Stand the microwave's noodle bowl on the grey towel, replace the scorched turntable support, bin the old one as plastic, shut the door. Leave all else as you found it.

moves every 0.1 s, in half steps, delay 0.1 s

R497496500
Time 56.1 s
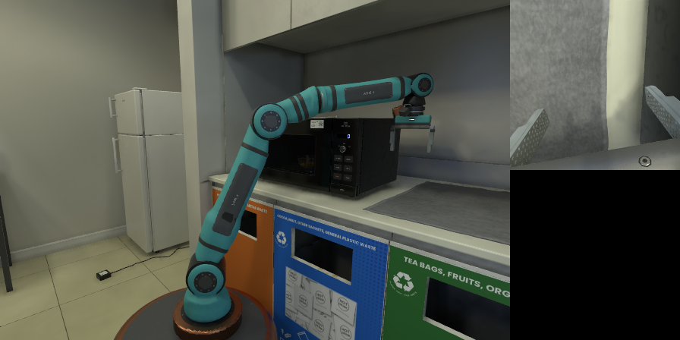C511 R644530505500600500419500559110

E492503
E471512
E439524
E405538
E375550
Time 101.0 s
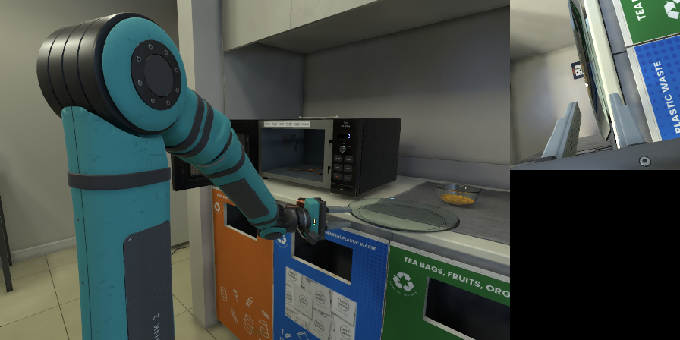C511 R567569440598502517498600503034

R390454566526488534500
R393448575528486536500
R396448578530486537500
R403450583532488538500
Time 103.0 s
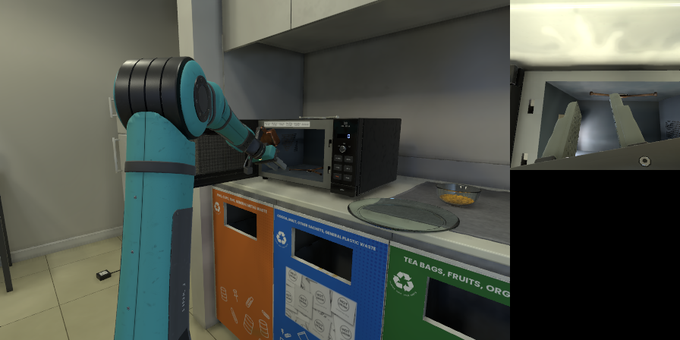C511 R526547524565556552429519568034

R552510628518504519500
R554510615514504514500
R552510601510502510500
R543508573509502506500
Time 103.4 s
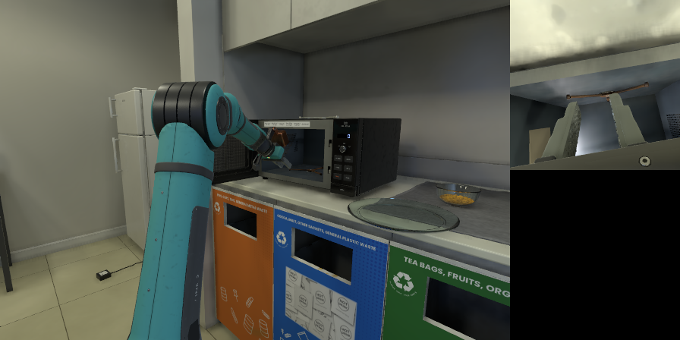C511 R534549545560558556430504571034

R532504551507500504500
R516500527
hold
hold
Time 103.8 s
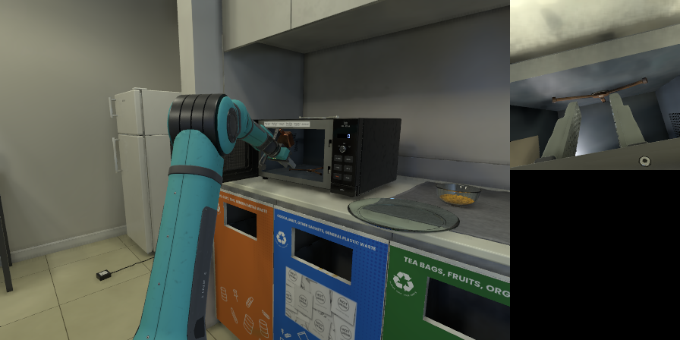C511 R539551554559557557430500571034

hold
hold
R517500503500496500512
R537502508499492501500
R565508514499486501500
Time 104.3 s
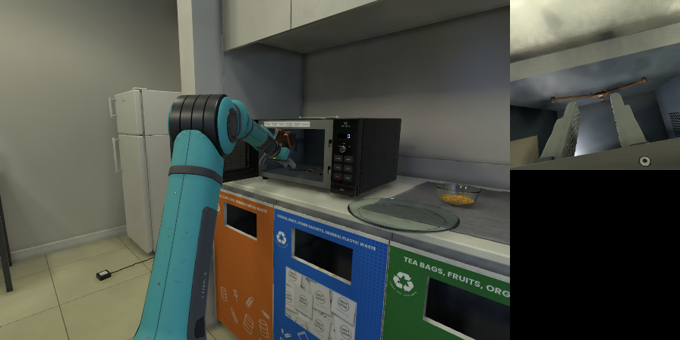C511 R540551554558557558430500571046

R583510519499480501500
R598514522499476501500
R606514526497474503500
R607512526497476503500
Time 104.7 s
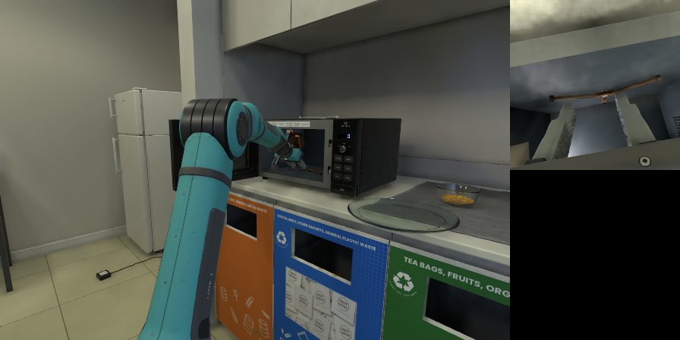C511 R552553557552559562423500564046

R601514526498476501500
R578520523500482500500
R550528522500488500500
R508524521
